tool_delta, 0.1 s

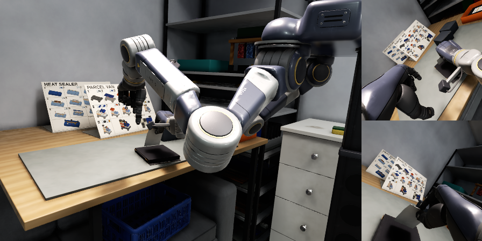R -88 243 977, -33 70 63, -24 -71 67, 0, tips 15 40 123, 17 52 125, 6 44 66, -10 42 58, -21 41 53. L -133 143 764, -5 99 16, 29 17 -94, 50, tips 15 -2 124, 15 -91 125, 6 -43 74, -10 -40 66, -21 -39 59. Base. Camera 363, 1 20 98, 100 -4 0

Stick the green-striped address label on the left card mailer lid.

R498500502500500500500t500503499i501496498m500500500r500500499l501500500 L501499500500500500501t500500500i500500500m500500500r500500500l500500500 B500500500
